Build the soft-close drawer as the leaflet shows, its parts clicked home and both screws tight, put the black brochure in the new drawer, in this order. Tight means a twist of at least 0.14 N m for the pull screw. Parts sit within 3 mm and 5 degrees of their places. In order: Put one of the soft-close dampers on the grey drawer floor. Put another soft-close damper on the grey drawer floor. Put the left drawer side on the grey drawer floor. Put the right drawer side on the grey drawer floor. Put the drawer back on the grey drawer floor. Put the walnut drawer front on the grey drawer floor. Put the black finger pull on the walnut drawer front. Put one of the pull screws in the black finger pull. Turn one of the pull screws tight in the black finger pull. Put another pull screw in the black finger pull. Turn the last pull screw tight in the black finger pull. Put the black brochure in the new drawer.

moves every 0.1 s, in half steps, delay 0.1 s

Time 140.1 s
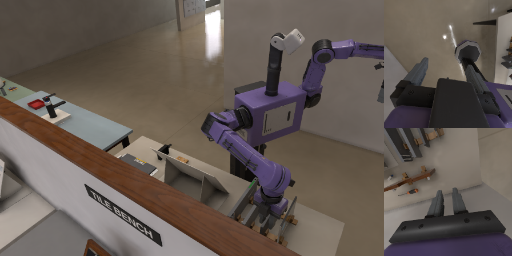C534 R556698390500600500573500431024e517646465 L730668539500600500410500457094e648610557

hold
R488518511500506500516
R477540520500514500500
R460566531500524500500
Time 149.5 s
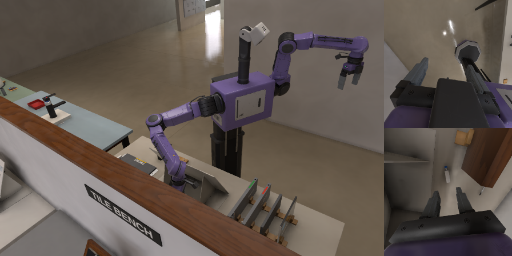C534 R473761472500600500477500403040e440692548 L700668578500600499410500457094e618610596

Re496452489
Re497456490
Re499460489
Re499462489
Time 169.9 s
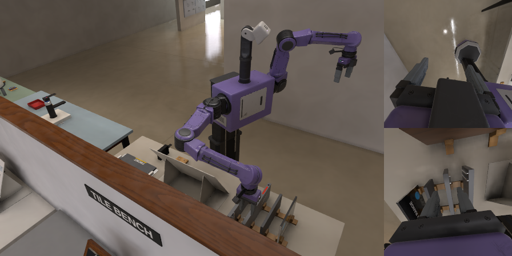C534 R551751445500600500418500557044e484683493 L703668601500600500417500444094e619610606

hold
R498504501500500500500
hold
R500500500
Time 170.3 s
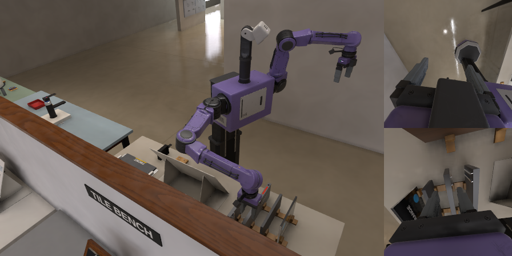C534 R551755445500600500418500558044e484684493 L703668601500600499417500444094e619610606

hold
hold
hold
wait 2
R513504519e497510503
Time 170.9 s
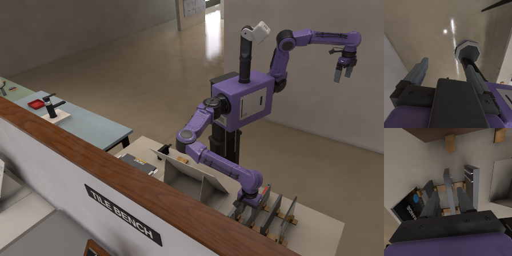C534 R551755445500600500418500558044e484684493 L703668601500600499417500444094e619610606

R527508539
R542514563
R550516573
R551518575
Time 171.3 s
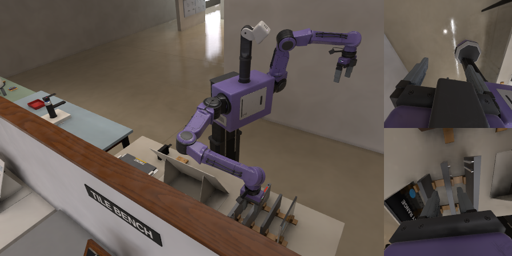C534 R557757454500600500418500558044e485686493 L703668601500600500417500444094e619610606

R546518568
R533522550
R522530532
R510546516502502499500
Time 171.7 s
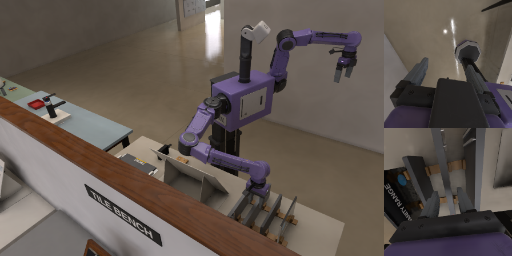C534 R564761464500600500418500558044e487687492 L703668601500600500417500444094e619610606

R505560507
R501560502
R500548500
R500528500
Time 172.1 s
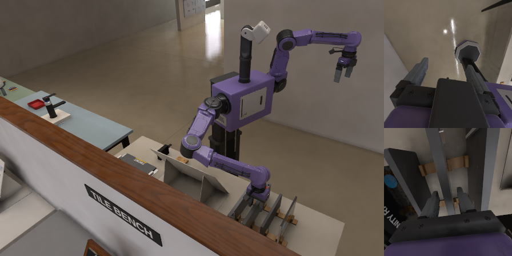C534 R565771465500600501419499559044e489691491 L703668601500600500417500444094e619610606

R500512500
hold
R500500500500500500460
R500500500500500500460
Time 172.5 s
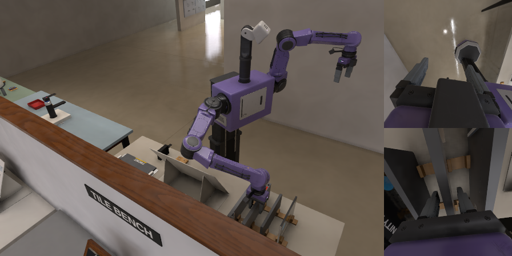C534 R565773465500600500419500559039e490691491 L703668601500600499417500444094e619610606

R500500500500500500461
hold
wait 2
R500478500
R498454501
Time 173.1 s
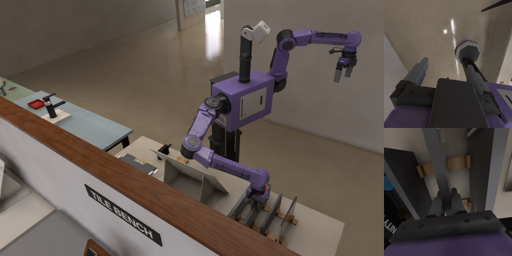C534 R565772465500600501419499559020e490691491 L703668601500600500417500444094e619610606

R499424498
R495406498500498500500
R488398496500494500500
R477396489500492500500
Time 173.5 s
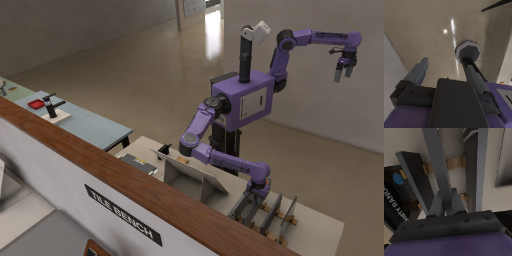C534 R564757465500600500418500557020e486685492 L703668601500600500417500444094e619610606

R462398484500488500500
R449398478500486500500
R442398474500484500500e457478522
R439396473500482500500
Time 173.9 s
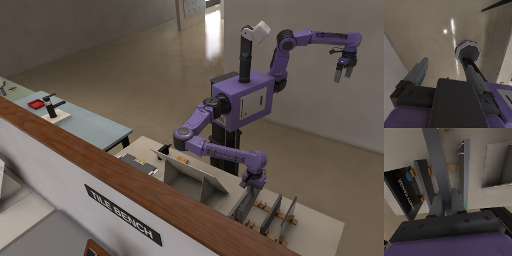C534 R556740461500600500413500550020e479680496 L703668601500600500417500444094e619610606

R438398471500482500500
R438396471500482500500
R438398471500482500500
R437398474500482500500
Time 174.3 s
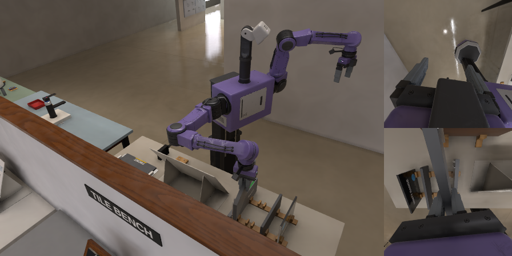C534 R545722456500600500408500539020e473676500 L703668601500600500417500444094e619610606

R437398474500482500500
R437402472500482500500
R431416470500480500500
R429436468500480500500
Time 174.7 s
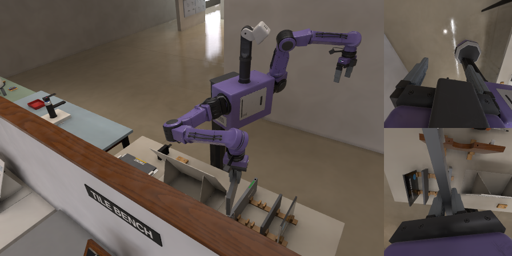C534 R533705451500600500404500528020e471673502 L703668601500600500417500444094e619610606

R434460471500484500500
R446480475500488500500
R467492486
R487496494
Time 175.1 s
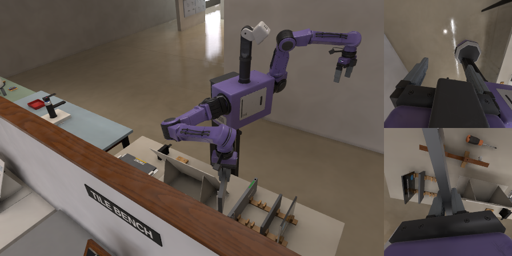C534 R523700446501600500402501520020e468673504 L703668601500600500417500444094e619610606

hold
hold
hold
hold
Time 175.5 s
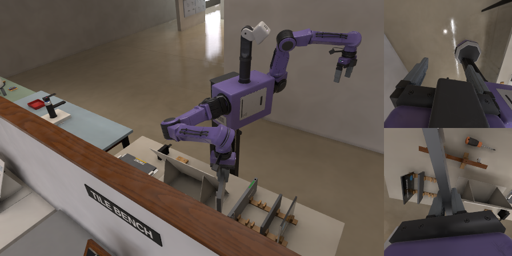C534 R523700446500600500402500520020e468673504 L703668601500600500417500444094e619610606

B500500494
B500500483
B500500468
R496496501500500500500 L497500499 B500500456
R494498500 L497498497 B500500445
